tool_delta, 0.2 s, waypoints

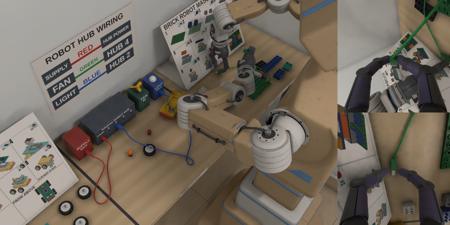R 214 1116 1131, 8 100 6, 60 0 -80, 19, tips 0 -19 146, 0 17 145. L 310 986 1079, 21 26 94, -38 91 -17, 8, tips 0 12 145, 0 -12 146. Base. Camera 1152, 0 78 62, 100 1 0

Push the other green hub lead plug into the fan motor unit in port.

R499499514500500500505t500499501i500503501 L500500500500500500492t500477487i500534479 B500500500
